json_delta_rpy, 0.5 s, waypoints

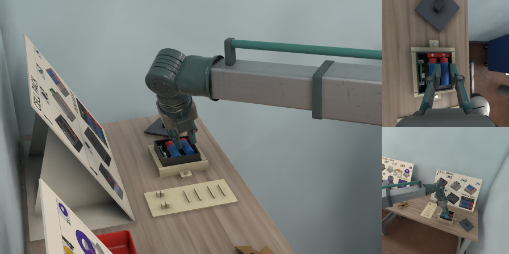R 684 547 50, 45 -22 -87, 0 -97 24, 21. Camera -501 826 662, 88 -22 -43, -26 -97 -4

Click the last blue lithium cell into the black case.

{"arm": {"position": {"x": 1.5, "y": -1.9, "z": 7.9}, "rotation": {"roll": 8.6, "pitch": -0.4, "yaw": 0.0}}}
